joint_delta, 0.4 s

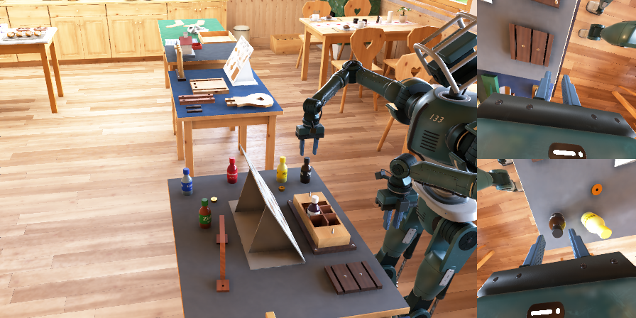R joints 109 70 -122 112 -89 74 -51, 402 -345 999, 0 1 -100, 100 1 0, 46. L joints 110 70 -111 128 -86 84 -33, 350 272 1058, 0 -1 -100, -100 0 0, 22. Torso joints 484. Base. Camera 1047 1312 1904, -18 -86 -47, -98 19 1

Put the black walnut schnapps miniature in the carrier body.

R455495487489470452507500
